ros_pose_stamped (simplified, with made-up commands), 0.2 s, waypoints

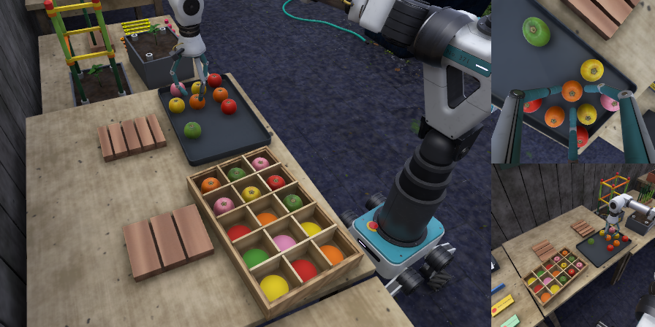R 531 -571 61, 1 0 -100, -4 -100 0, 53, tips 0 -33 199, 29 17 200, -28 16 200. Base. Camera 927 349 736, -38 -59 -71, -84 54 1
pose: {position: {x: 0.5307, y: -0.5711, z: 0.0614}, orientation: {x: 1.000, y: -0.018, z: 0.003, w: 0.001}}
gripper: {position: 0.0530}
thumb: {thumb_x: 0.0000, thumb_y: -0.0330, thumb_z: 0.1994}
index: {index_x: 0.0286, index_y: 0.0165, index_z: 0.1997}
middle: {middle_x: -0.0283, middle_y: 0.0162, middle_z: 0.1995}
base: {forward: 0.0000, left: 0.0000, turn_left: 0.000}

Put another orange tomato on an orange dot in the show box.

pose: {position: {x: 0.5304, y: -0.5689, z: 0.0473}, orientation: {x: 1.000, y: -0.018, z: 0.003, w: 0.001}}
thumb: {thumb_x: 0.0000, thumb_y: -0.0331, thumb_z: 0.1993}
index: {index_x: 0.0288, index_y: 0.0161, index_z: 0.1997}
middle: {middle_x: -0.0285, middle_y: 0.0162, middle_z: 0.1995}
